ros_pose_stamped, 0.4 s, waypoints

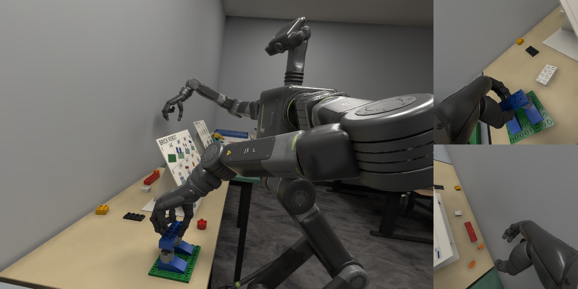R 460 -436 312, -1 1 -100, 92 39 0, 49, tips 15 15 124, 24 79 125, 6 79 125, -10 40 66, -21 39 59. L 375 275 80, 0 0 -100, -98 22 0, 25, tips 16 -25 124, 25 -65 125, 8 -66 125, -10 -43 56, -22 -42 51. Base. Camera 341 780 390, -11 -98 -16, -99 9 10
right_pose: {position: {x: 0.4602, y: -0.4361, z: 0.3120}, orientation: {x: -0.553, y: -0.833, z: 0.000, w: 0.004}}
right_gripper: {position: 0.0490}
right_thumb: {thumb_x: 0.0150, thumb_y: 0.0149, thumb_z: 0.1245}
right_index: {index_x: 0.0235, index_y: 0.0790, index_z: 0.1254}
right_middle: {middle_x: 0.0060, middle_y: 0.0787, middle_z: 0.1248}
right_ring: {ring_x: -0.0099, ring_y: 0.0405, ring_z: 0.0661}
right_little: {little_x: -0.0210, little_y: 0.0393, little_z: 0.0595}
left_pose: {position: {x: 0.3749, y: 0.2751, z: 0.0798}, orientation: {x: -0.626, y: 0.780, z: 0.002, w: 0.001}}
left_gripper: {position: 0.0252}
left_thumb: {thumb_x: 0.0156, thumb_y: -0.0255, thumb_z: 0.1240}
left_index: {index_x: 0.0251, index_y: -0.0652, index_z: 0.1253}
left_middle: {middle_x: 0.0078, middle_y: -0.0661, middle_z: 0.1246}
left_ring: {ring_x: -0.0101, ring_y: -0.0433, ring_z: 0.0555}
left_little: {little_x: -0.0221, little_y: -0.0415, little_z: 0.0506}
base: {forward: 0.0000, left: 0.0000, turn_left: 0.000}

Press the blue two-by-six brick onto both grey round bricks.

right_pose: {position: {x: 0.4605, y: -0.4362, z: 0.3117}, orientation: {x: -0.552, y: -0.834, z: 0.001, w: 0.003}}
right_gripper: {position: 0.0496}
right_thumb: {thumb_x: 0.0150, thumb_y: 0.0142, thumb_z: 0.1245}
right_ring: {ring_x: -0.0099, ring_y: 0.0405, ring_z: 0.0663}
right_little: {little_x: -0.0214, little_y: 0.0393, little_z: 0.0588}
left_pose: {position: {x: 0.3730, y: 0.2753, z: 0.0718}, orientation: {x: -0.628, y: 0.778, z: 0.001, w: 0.002}}
left_gripper: {position: 0.0106}
left_thumb: {thumb_x: 0.0198, thumb_y: -0.0622, thumb_z: 0.1085}
left_index: {index_x: 0.0211, index_y: -0.0445, index_z: 0.1174}
left_middle: {middle_x: 0.0059, middle_y: -0.0482, middle_z: 0.1166}
left_ring: {ring_x: -0.0103, ring_y: -0.0436, ring_z: 0.0554}
left_little: {little_x: -0.0217, little_y: -0.0415, little_z: 0.0506}
base: {forward: -0.0004, left: -0.0001, turn_left: 0.000}
